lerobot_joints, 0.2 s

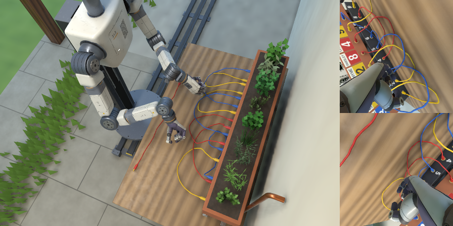R joints 10 20 -12 112 -8 -97 -67, 493 -357 111, 17 -86 -48, 48 49 -73, 16, tips 17 25 106, 17 68 107, 6 44 74, -10 40 66, -21 39 59. L joints 19 1 -49 98 -27 -81 -35, 539 26 104, 54 67 -51, -56 73 38, 16, tips 17 -25 106, 17 -69 108, 6 -43 74, -10 -40 66, -21 -39 60. Torso joints 780. Base. Camera 746 -736 1422, -23 37 -90, 94 32 -10
{"right_j1.pos": 9.5, "right_j2.pos": 19.6, "right_j3.pos": -12.0, "right_j4.pos": 111.8, "right_j5.pos": -7.7, "right_j6.pos": -96.7, "right_j7.pos": -66.7, "right_grip.pos": 17, "right_thumb_x.pos": 17.5, "right_thumb_y.pos": 24.9, "right_thumb_z.pos": 106.3, "right_index_x.pos": 17.3, "right_index_y.pos": 67.9, "right_index_z.pos": 107.3, "right_middle_x.pos": 6.1, "right_middle_y.pos": 43.8, "right_middle_z.pos": 74.4, "right_ring_x.pos": -9.8, "right_ring_y.pos": 40.0, "right_ring_z.pos": 66.0, "right_little_x.pos": -21.1, "right_little_y.pos": 38.8, "right_little_z.pos": 59.4, "left_j1.pos": 19.1, "left_j2.pos": 0.6, "left_j3.pos": -48.8, "left_j4.pos": 98.2, "left_j5.pos": -27.0, "left_j6.pos": -81.3, "left_j7.pos": -34.6, "left_grip.pos": 16, "left_thumb_x.pos": 16.9, "left_thumb_y.pos": -25.4, "left_thumb_z.pos": 106.3, "left_index_x.pos": 17.4, "left_index_y.pos": -68.5, "left_index_z.pos": 107.7, "left_middle_x.pos": 6.2, "left_middle_y.pos": -43.3, "left_middle_z.pos": 74.0, "left_ring_x.pos": -9.5, "left_ring_y.pos": -40.4, "left_ring_z.pos": 66.3, "left_little_x.pos": -21.2, "left_little_y.pos": -38.8, "left_little_z.pos": 59.8, "t1.pos": 780.2, "forward.pos": 0.0, "left.pos": 0.0, "turn_left.pos": 0.0}

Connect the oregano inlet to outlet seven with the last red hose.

{"right_j1.pos": 6.5, "right_j2.pos": 18.8, "right_j3.pos": -7.3, "right_j4.pos": 113.0, "right_j5.pos": -8.5, "right_j6.pos": -97.4, "right_j7.pos": -61.3, "right_grip.pos": 17, "right_thumb_x.pos": 17.0, "right_thumb_y.pos": 25.0, "right_thumb_z.pos": 105.9, "right_index_x.pos": 17.2, "right_index_y.pos": 67.2, "right_index_z.pos": 107.0, "right_middle_x.pos": 6.0, "right_middle_y.pos": 43.3, "right_middle_z.pos": 74.3, "right_ring_x.pos": -10.7, "right_ring_y.pos": 40.0, "right_ring_z.pos": 66.1, "right_little_x.pos": -21.5, "right_little_y.pos": 38.8, "right_little_z.pos": 59.4, "left_j1.pos": 16.1, "left_j2.pos": -0.4, "left_j3.pos": -48.5, "left_j4.pos": 99.2, "left_j5.pos": -31.3, "left_j6.pos": -83.1, "left_j7.pos": -29.0, "left_grip.pos": 16, "left_thumb_x.pos": 17.0, "left_thumb_y.pos": -25.2, "left_thumb_z.pos": 105.7, "left_index_x.pos": 17.4, "left_index_y.pos": -68.7, "left_index_z.pos": 107.7, "left_middle_x.pos": 6.1, "left_middle_y.pos": -43.5, "left_middle_z.pos": 73.6, "left_ring_x.pos": -10.0, "left_ring_y.pos": -40.4, "left_ring_z.pos": 66.0, "left_little_x.pos": -21.0, "left_little_y.pos": -38.8, "left_little_z.pos": 59.9, "t1.pos": 780.2, "forward.pos": 0.0, "left.pos": 0.0, "turn_left.pos": 0.0}
